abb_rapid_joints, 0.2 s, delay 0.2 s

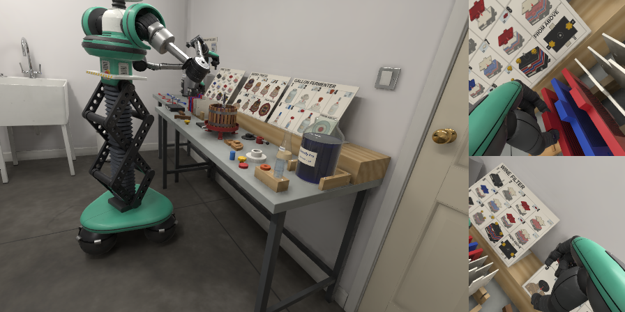R joints 33 47 -29 125 22 -79 45, 519 -194 1138, 35 0 -94, 94 -1 35, 32, tips 15 14 124, 15 79 125, 6 44 74, -10 40 66, -21 39 60. L joints 51 3 -41 52 20 -57 6, 651 40 933, 6 13 -99, -92 40 0, 13, tips 15 -26 124, 15 -64 125, 7 -44 65, -10 -41 58, -21 -40 53. Torso joints 380. Base. Camera -766 -1322 1184, 77 53 -35, 59 -80 10
T_ROB_R: MoveAbsJ [33.4,46.5,-28.8,125.3,22.3,-78.5,45.1], vmax, fine, tool0;
T_ROB_R: g_MoveTo 32.1;
T_ROB_R: Set_thumb [15.1,14.2,124.4];
T_ROB_R: Set_index [15.4,78.8,125.0];
T_ROB_R: Set_middle [6.1,43.8,74.5];
T_ROB_R: Set_ring [-9.7,40.1,66.3];
T_ROB_R: Set_little [-21.5,39.1,59.8];
T_ROB_L: MoveAbsJ [51.4,3.0,-40.8,52.5,20.4,-56.9,5.9], vmax, fine, tool0;
T_ROB_L: g_MoveTo 12.9;
T_ROB_L: Set_thumb [14.9,-26.4,124.3];
T_ROB_L: Set_index [15.4,-64.5,125.2];
T_ROB_L: Set_middle [6.9,-44.0,65.2];
T_ROB_L: Set_ring [-9.6,-40.6,58.0];
T_ROB_L: Set_little [-21.1,-40.0,52.5];
Set_torso [379.8];
Set_base [0.0,0.0,0.0];

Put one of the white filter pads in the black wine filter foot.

T_ROB_R: MoveAbsJ [33.3,46.6,-28.8,125.4,22.3,-78.6,45.1], vmax, fine, tool0;
T_ROB_R: g_MoveTo 31.8;
T_ROB_R: Set_thumb [15.2,14.1,124.4];
T_ROB_R: Set_index [15.5,78.4,125.2];
T_ROB_R: Set_middle [6.1,43.8,74.6];
T_ROB_R: Set_ring [-9.7,40.9,66.3];
T_ROB_R: Set_little [-20.5,39.1,59.9];
T_ROB_L: MoveAbsJ [51.9,4.1,-40.2,56.5,20.8,-61.0,6.1], vmax, fine, tool0;
T_ROB_L: g_MoveTo 0.0;
T_ROB_L: Set_thumb [19.9,-62.3,108.3];
T_ROB_L: Set_index [22.2,-28.7,108.1];
T_ROB_L: Set_middle [6.9,-45.1,62.4];
T_ROB_L: Set_ring [-10.6,-41.9,56.1];
T_ROB_L: Set_little [-21.2,-41.0,51.0];
Set_base [0.0,-0.1,0.0];
